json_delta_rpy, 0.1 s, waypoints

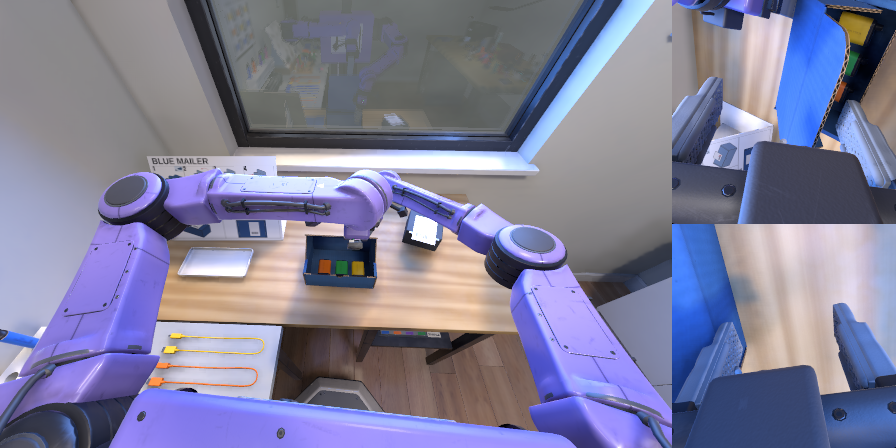R 626 -43 79, 6 21 -98, 100 5 7, 75. L 482 -6 260, 49 2 -87, -87 -3 -49, 94. Base. Head 5 50. Camera 127 6 683, 64 6 -77, 9 -100 0

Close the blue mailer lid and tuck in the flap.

{"right": {"position": {"x": -1.8, "y": 0.1, "z": 0.0}, "rotation": {"roll": -0.2, "pitch": 0.2, "yaw": -0.7}}, "left": {"position": {"x": -0.5, "y": 0.1, "z": -21.1}, "rotation": {"roll": 0.4, "pitch": -7.7, "yaw": -0.1}, "grip": 0.99}, "head": {"pan": -0.2, "tilt": 1.0}}
